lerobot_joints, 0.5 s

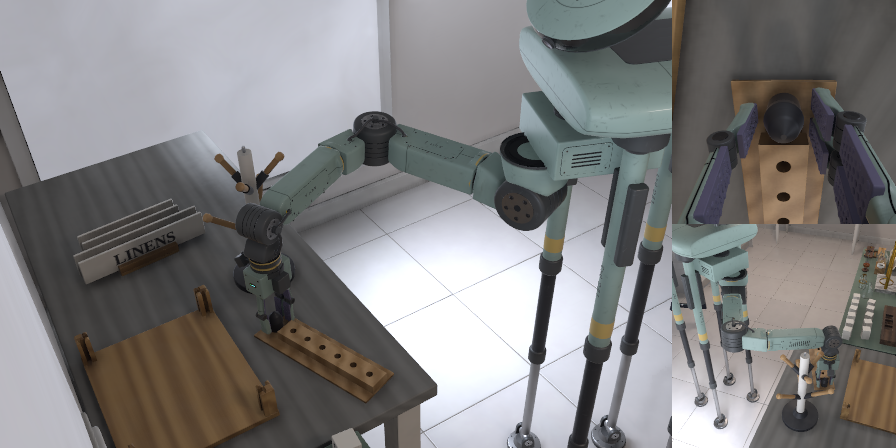R joints 46 96 -92 95 -84 88 96, 761 20 34, 0 0 -100, -72 -69 0, 44. Torso joints 607. Base. Camera 683 1168 1101, -5 -81 -59, -99 11 -7
{"j1.pos": 45.7, "j2.pos": 95.7, "j3.pos": -91.6, "j4.pos": 95.4, "j5.pos": -84.2, "j6.pos": 87.8, "j7.pos": 95.8, "grip.pos": 37, "t1.pos": 606.6, "forward.pos": 0.0, "left.pos": 0.0, "turn_left.pos": 0.0}

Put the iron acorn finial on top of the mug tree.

{"j1.pos": 45.7, "j2.pos": 95.2, "j3.pos": -92.2, "j4.pos": 95.5, "j5.pos": -84.8, "j6.pos": 87.3, "j7.pos": 95.9, "grip.pos": 3, "t1.pos": 606.6, "forward.pos": 0.0, "left.pos": -0.2, "turn_left.pos": 0.0}
